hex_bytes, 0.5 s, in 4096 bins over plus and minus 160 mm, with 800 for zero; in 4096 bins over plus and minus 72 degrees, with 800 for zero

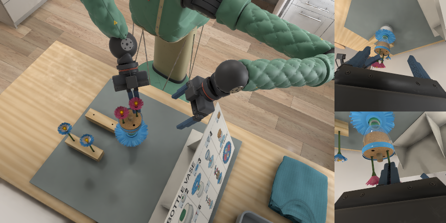R -41 721 394, 22 65 -73, 96 0 29, 4. L 96 679 372, -57 82 -8, 13 0 -99, 100. Base. Camera 1807, 8 88 47, 100 -9 0

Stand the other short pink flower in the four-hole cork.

86E7FC850800800800FF0800800800800800800179800800800
